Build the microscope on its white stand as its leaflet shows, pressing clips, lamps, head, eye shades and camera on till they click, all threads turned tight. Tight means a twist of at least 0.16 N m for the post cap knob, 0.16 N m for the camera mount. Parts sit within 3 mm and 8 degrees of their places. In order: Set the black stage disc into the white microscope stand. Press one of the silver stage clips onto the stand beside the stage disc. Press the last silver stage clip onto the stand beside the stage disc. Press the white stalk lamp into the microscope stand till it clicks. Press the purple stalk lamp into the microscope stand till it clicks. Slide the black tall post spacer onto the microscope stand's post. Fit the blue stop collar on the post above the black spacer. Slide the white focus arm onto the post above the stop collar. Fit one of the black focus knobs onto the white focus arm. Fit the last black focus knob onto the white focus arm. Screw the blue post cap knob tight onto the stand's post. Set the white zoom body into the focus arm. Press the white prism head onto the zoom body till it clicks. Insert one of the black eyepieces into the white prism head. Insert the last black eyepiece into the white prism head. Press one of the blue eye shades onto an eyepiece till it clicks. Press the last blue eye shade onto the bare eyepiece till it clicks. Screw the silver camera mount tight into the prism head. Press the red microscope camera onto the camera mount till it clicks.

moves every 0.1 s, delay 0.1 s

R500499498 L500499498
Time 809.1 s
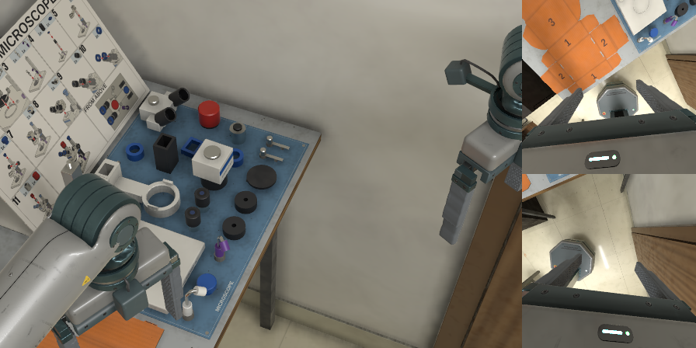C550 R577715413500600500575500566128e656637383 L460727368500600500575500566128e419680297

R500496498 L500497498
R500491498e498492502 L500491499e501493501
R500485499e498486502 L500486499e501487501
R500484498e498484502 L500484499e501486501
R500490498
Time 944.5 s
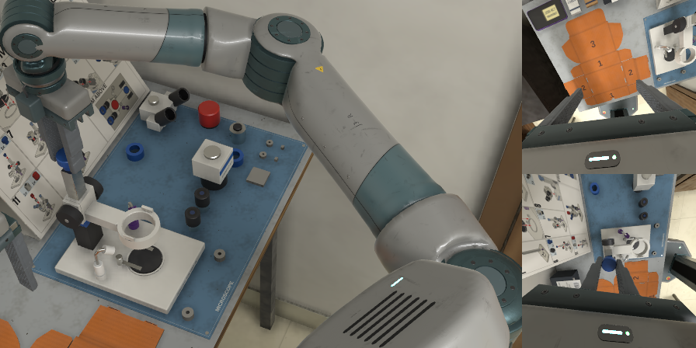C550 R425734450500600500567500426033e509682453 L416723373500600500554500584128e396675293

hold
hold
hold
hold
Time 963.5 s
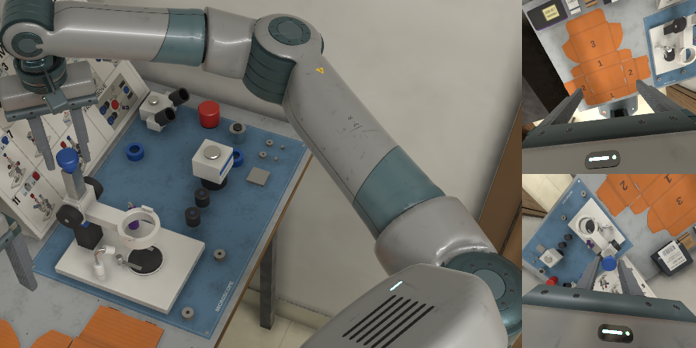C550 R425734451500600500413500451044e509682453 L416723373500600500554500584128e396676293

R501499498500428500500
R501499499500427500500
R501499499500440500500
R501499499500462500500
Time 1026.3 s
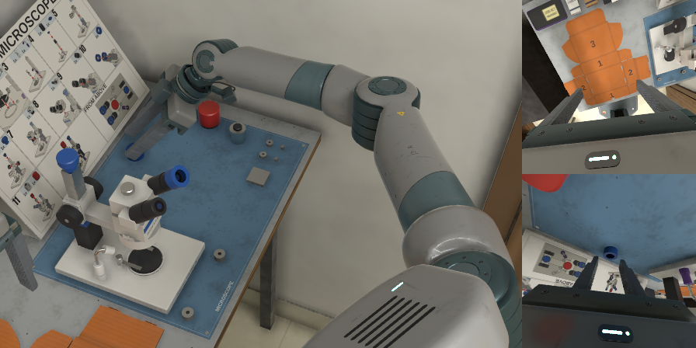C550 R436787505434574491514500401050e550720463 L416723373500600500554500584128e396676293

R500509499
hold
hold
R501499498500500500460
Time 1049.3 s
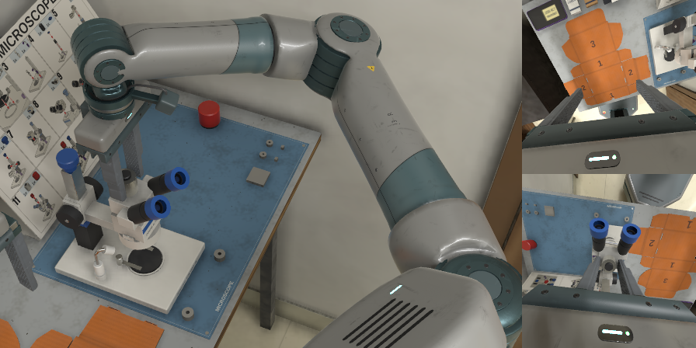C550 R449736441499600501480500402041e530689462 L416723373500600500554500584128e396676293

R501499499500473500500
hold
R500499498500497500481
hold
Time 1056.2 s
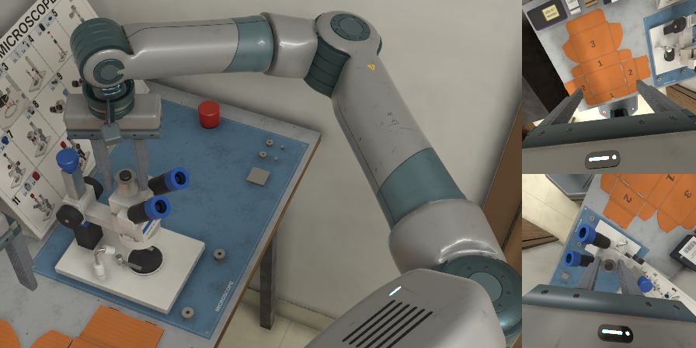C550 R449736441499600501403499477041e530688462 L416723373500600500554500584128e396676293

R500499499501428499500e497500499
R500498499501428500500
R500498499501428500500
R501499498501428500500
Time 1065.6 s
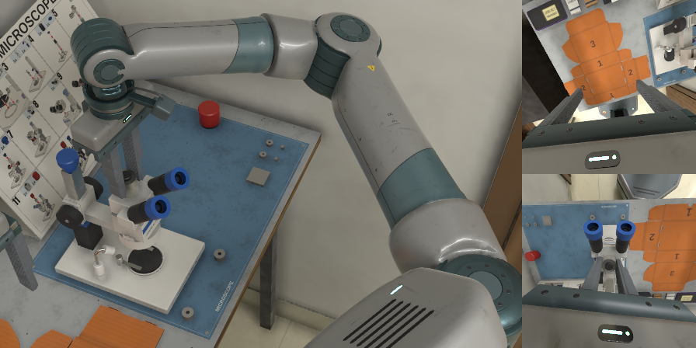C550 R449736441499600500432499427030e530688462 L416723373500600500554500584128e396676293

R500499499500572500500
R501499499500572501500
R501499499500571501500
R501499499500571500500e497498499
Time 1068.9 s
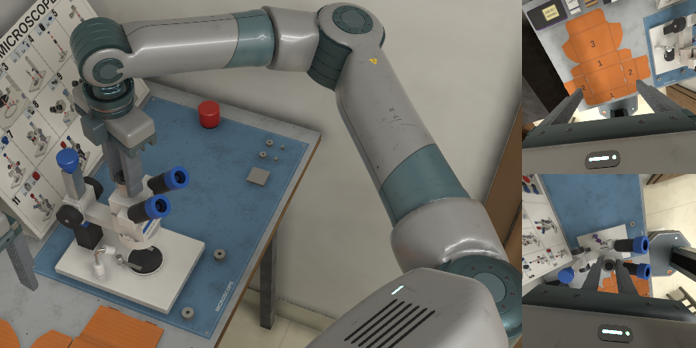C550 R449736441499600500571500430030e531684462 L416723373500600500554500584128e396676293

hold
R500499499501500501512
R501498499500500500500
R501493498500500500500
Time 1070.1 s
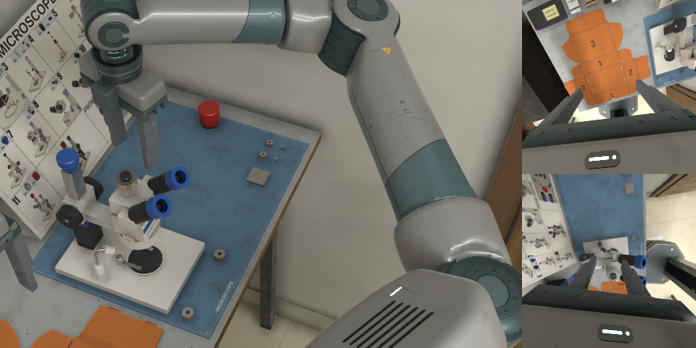C550 R454730456500600502582501442059e538679464 L416723373500600500554500584128e396677293

R519526560504477499500
R519527559504477499500
R518528558505477500500e514513504
R518529558505477500500e514511503
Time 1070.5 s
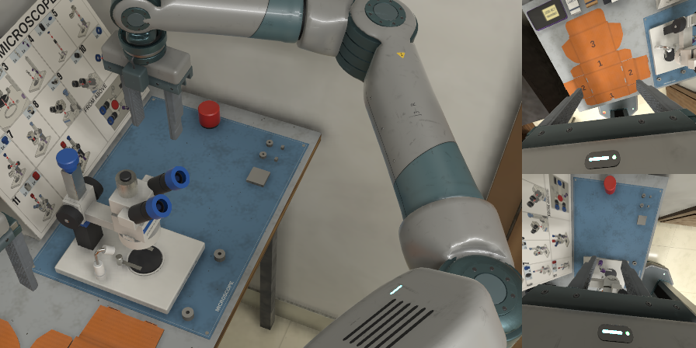C550 R459739477500600506594502466059e545685465 L416723373500600500554500584128e396676293

R518529558505476500500
R518530558505476499500
R517531557505477499500
R517532556505477499500
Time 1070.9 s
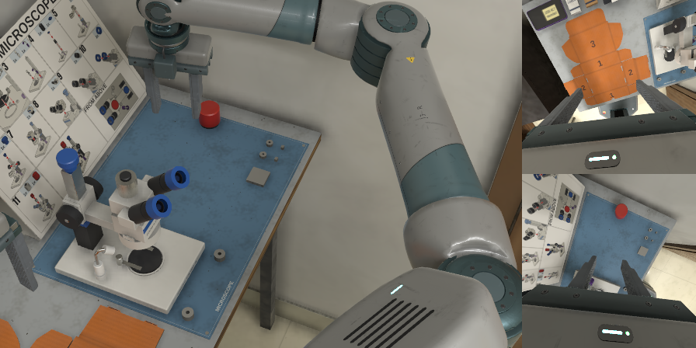C550 R465750496498599510600503492059e549689466 L416723373500600500554500584128e396676293

R517533556504477499500
R516534555504477499500
R515535553505477499500
R514537547505478500500e489517499
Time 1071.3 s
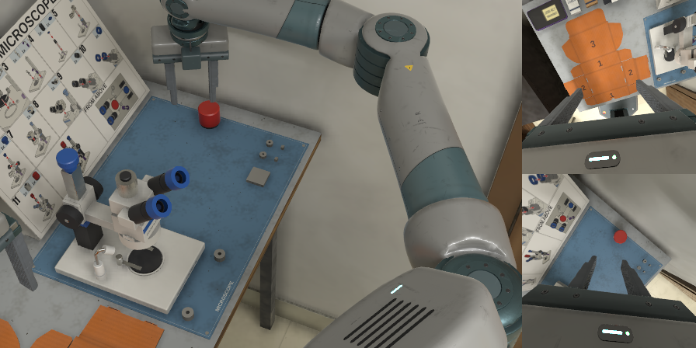C550 R470761515496599513598502518059e548694466 L416723373500600500554500584128e396676293

R512536539504481500500e488516498
R508530526503487500500
R504522514
R501512505
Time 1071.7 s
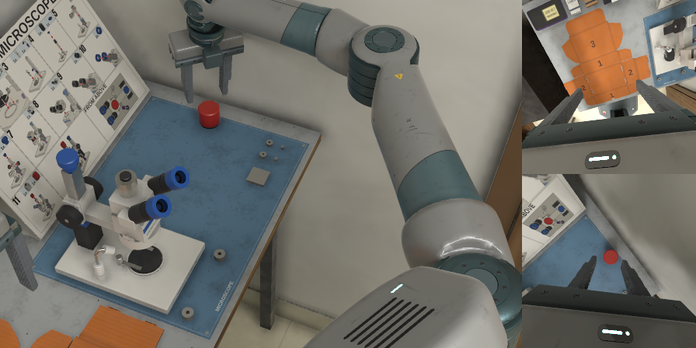C550 R474773528493599515593500538059e546699466 L416723373500600500554500584128e396677293

hold
hold
hold
hold
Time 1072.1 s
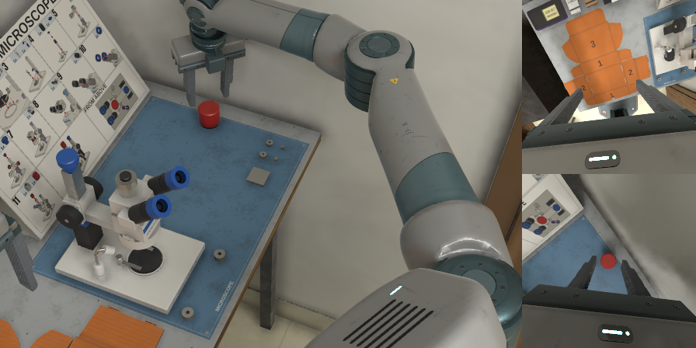C550 R474776529493598516592500538059e546699466 L416723373500600500554500584128e396677293

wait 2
R500504498
R500510498
R500521498
R500527498
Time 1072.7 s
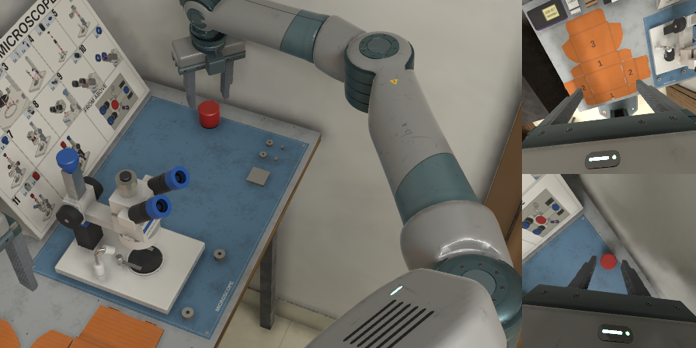C550 R474778529493598516592500538059e545701465 L416723373500600500554500584128e396677293

R500526498
R500520498
R501511498
hold
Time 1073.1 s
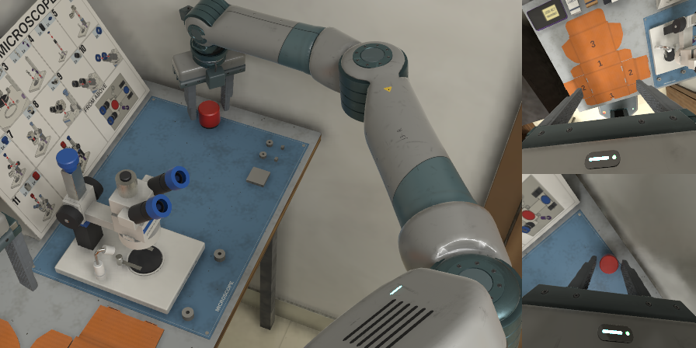C550 R474786529493599516592500538059e544705465 L416723373500600500554500584128e396677293

hold
R500498499500500500460
R500498499500500500460
R500498498500500500460
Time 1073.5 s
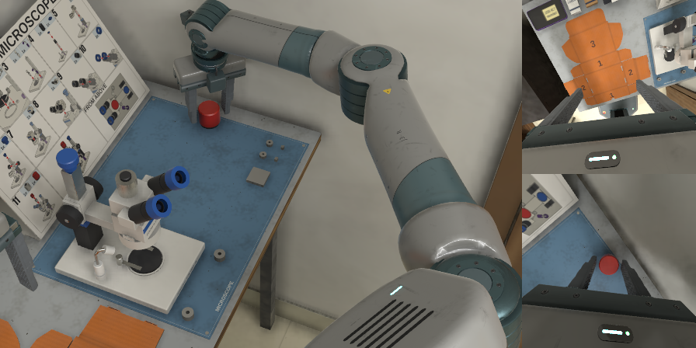C550 R474787529493598516592500538043e544705465 L416723373500600500554500584128e396677293

R500498498501500500490
R501498498501500500490
R501498498500500500490
hold
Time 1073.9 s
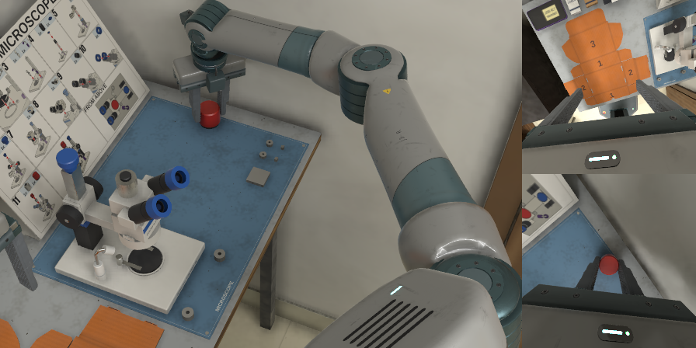C550 R474787529493598516592500538043e544705465 L416723373500600500554500584128e396677293

hold
hold
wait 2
R500492498
R500484497
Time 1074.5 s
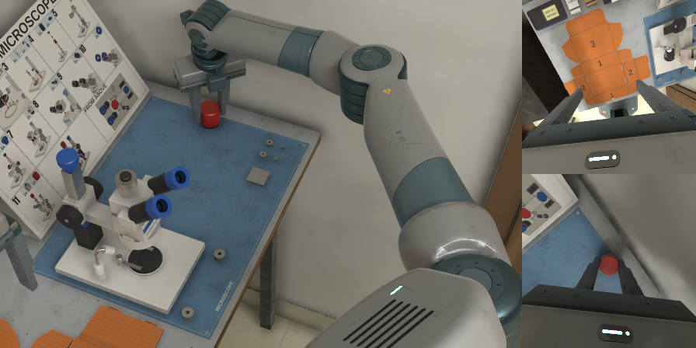C550 R474787529493599516592500538043e544705465 L416723373500600500554500584128e396677293

R497471489
R494461478e511480502
R491453465
R489450456
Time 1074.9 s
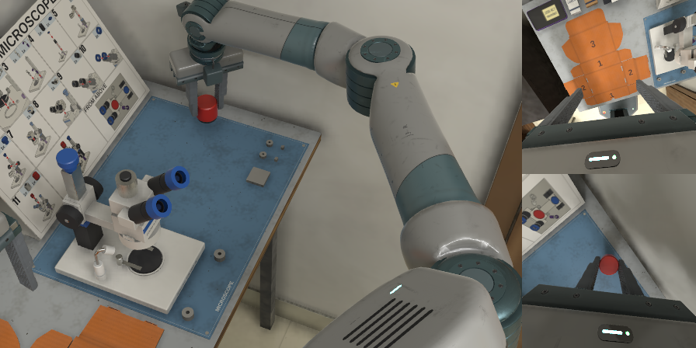C550 R472776524493598517592500538043e549700466 L416723373500600500554500584128e396677293

R487450449
R486452447
R485453445
R485454444e499481500 Le501501503
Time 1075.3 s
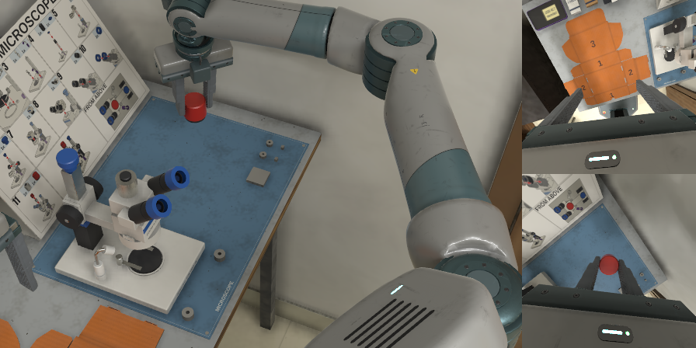C550 R468761507493598517592500538043e553693467 L416723373500600500554500584128e396677293

R484455443e495481499
R484456443499500501500e491482499
R484456442e489481498
R484457442
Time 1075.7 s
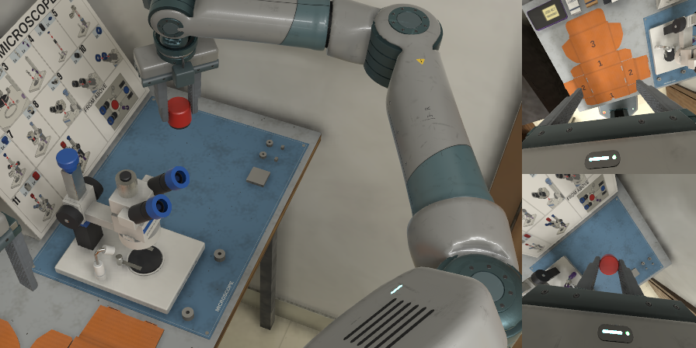C550 R463747489492598517592501538043e553687466 L416723373500600500554500584128e396676293

R484457441
R484458441500501500500
R483459441
R484460441
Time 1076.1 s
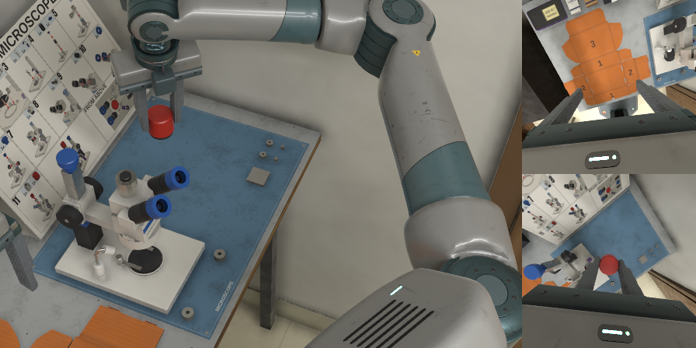C550 R458733470492598517593501538043e547681465 L416723373500600500554500584128e396677293

R483462440
R483464439e469478491
R484471441
R485480446
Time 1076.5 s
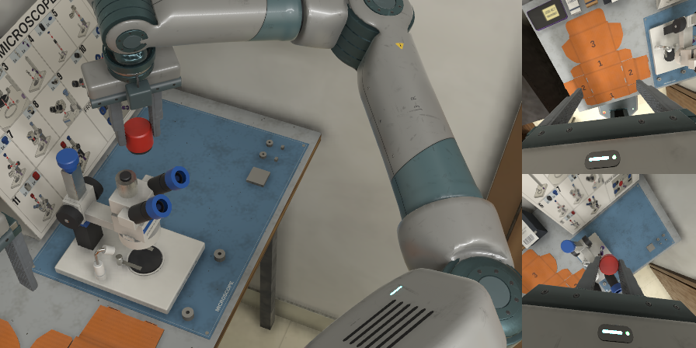C550 R452722451492598517593501538043e537674463 L416723373500600500554500584128e396676293

R489494460
R494505477
R498508490
hold
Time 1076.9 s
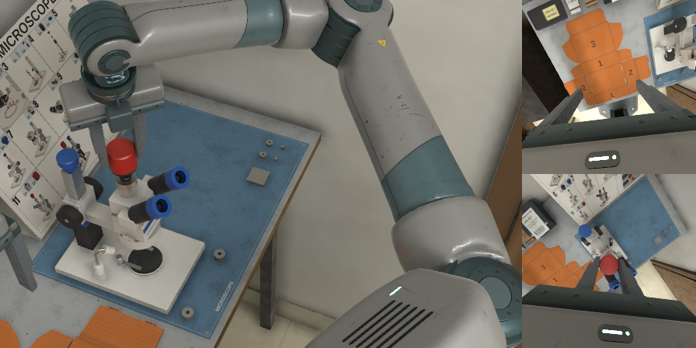C550 R449722441493598517593501538043e532673461 L415723373500600500554500584128e396676293

hold
hold
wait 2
R501499499
hold
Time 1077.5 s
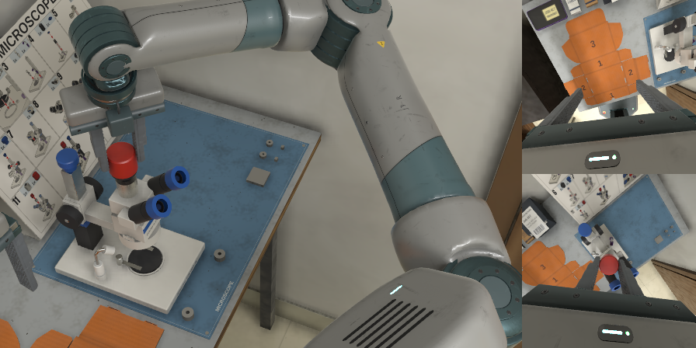C550 R449722441492598517593501538043e532673461 L416723373500600500554500584128e396676293

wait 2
R501502499
R501505499
R501508499
R501509499
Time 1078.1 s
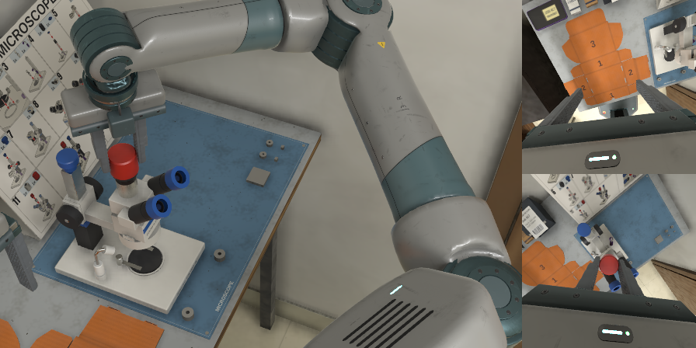C550 R449724441492598517593501538043e532674461 L416723373500600500554500584128e396676293

R501508499
R500507499
hold
hold
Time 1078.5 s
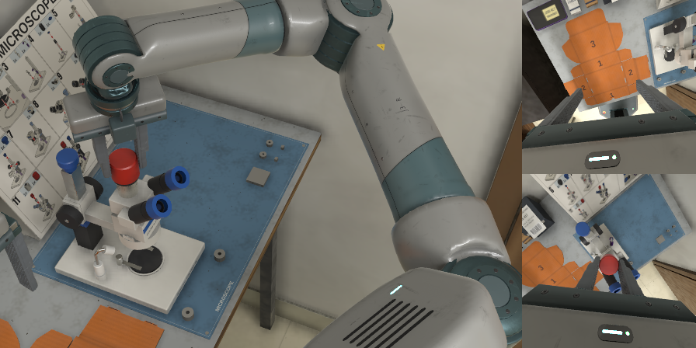C550 R449726441492598517593501538043e532675462 L416723373500600500554500584128e396676293

hold
R501505499
R500508499
R500512499
R500515500
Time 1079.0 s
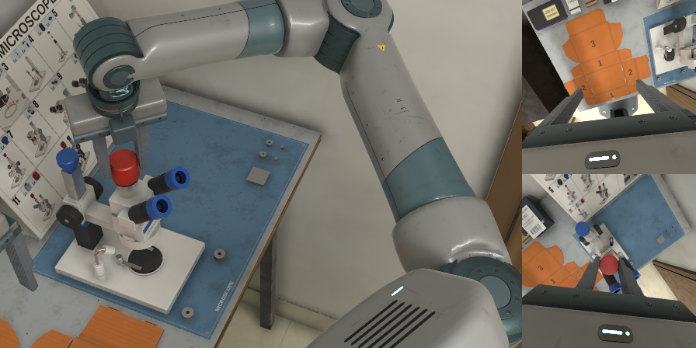C550 R449726441492598517593501538043e532676462 L416723372500600500554500584128e396676293

R500516500
hold
hold
R500511500
R501506499
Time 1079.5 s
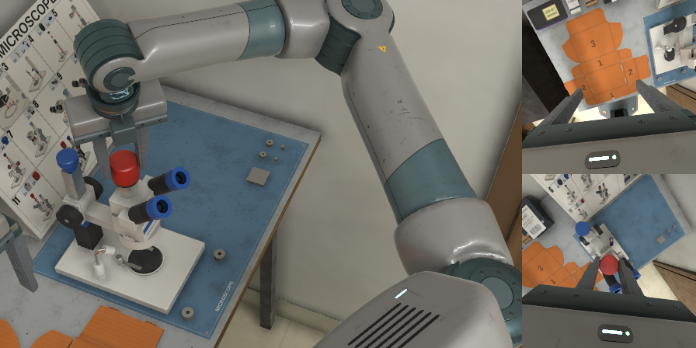C550 R449727441492598517593501537043e532676462 L416723372500600500554500584128e396677293

R501502499
R501498498
R501497498
hold
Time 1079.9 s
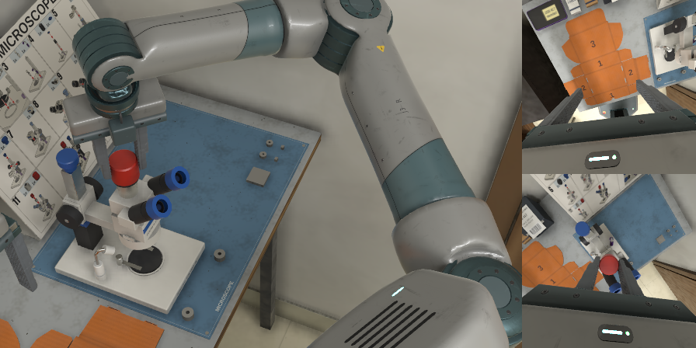C550 R449727441492598517593501538043e532676462 L415723373500600500554500584128e396677293

hold
hold
hold
R501498498500500500515
hold
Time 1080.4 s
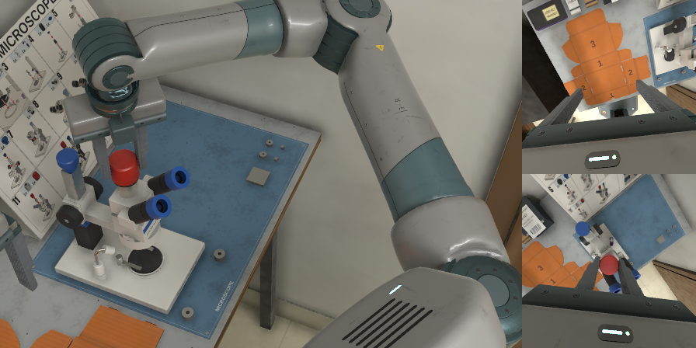C550 R449727441492598517593501538045e532676462 L416723373500600500554500584128e396676293

R501498498
hold
R501496498
R501491497e498493498
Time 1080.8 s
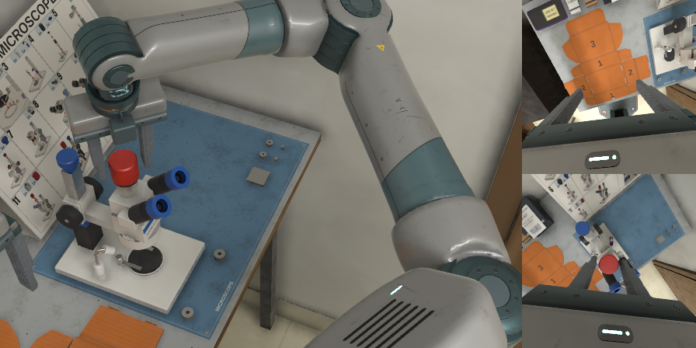C550 R450726441492598517593501538058e532675462 L416723373500600500554500584128e396676293

R503481496
R506470495
R519467497
R537470502e532480503
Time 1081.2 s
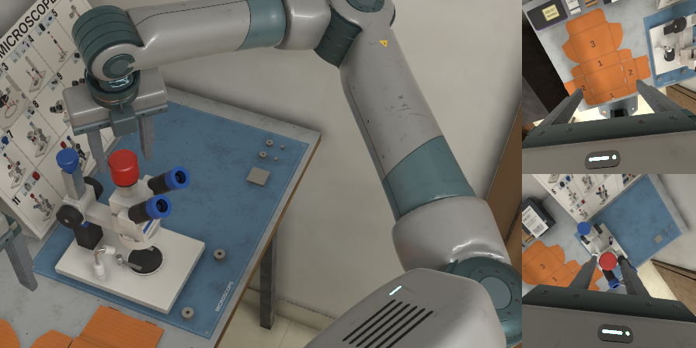C550 R451718440492598517593501538058e534671461 L415723373500600500554500584128e396676293

R551478508500500500522e547484506
R555482513e553490507
R545485513e541497505
R527486511
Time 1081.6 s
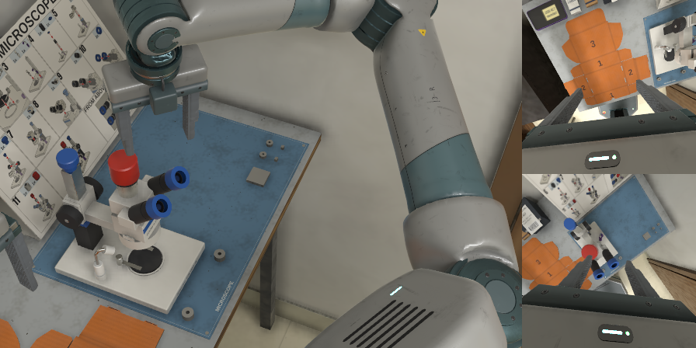C550 R468712444491598517593502538080e550667463 L416723373500600500554500584128e396676293

R510488507
hold
hold
hold
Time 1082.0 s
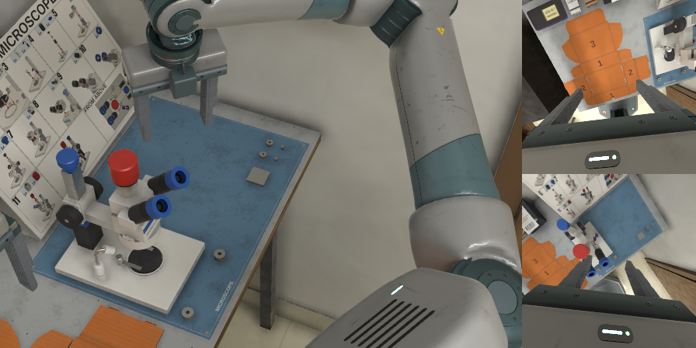C550 R470709446492598517593501538080e552666463 L415723373500600500554500584128e396677293

hold
hold
hold
hold
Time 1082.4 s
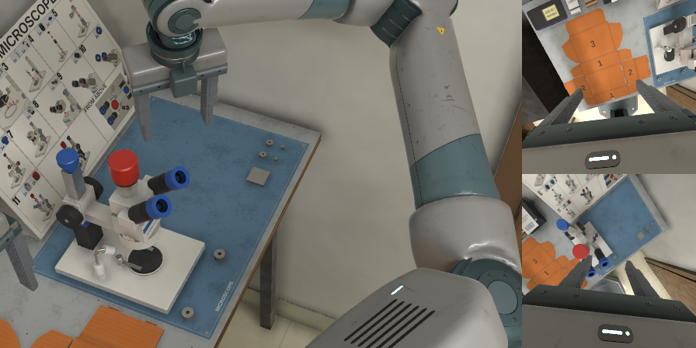C550 R470709446492598517593501538080e552666463 L416723373500600500554500584128e396676293

hold
hold
hold
R500499498
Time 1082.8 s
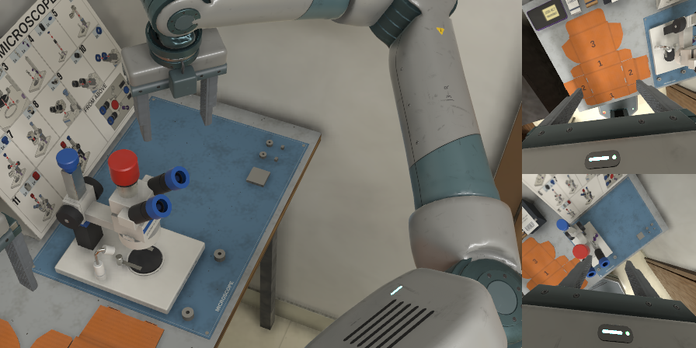C550 R470709446492598517593501538080e552666463 L416723373500600500554500584128e396676293

hold
hold
hold
hold
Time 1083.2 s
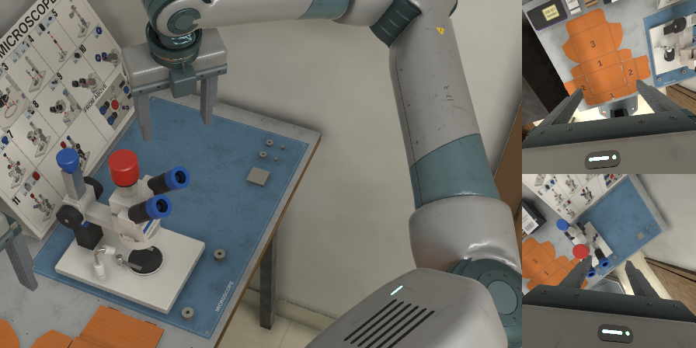C550 R470709446492598517593501538080e552666463 L416723373500600500554500584128e396676293

done
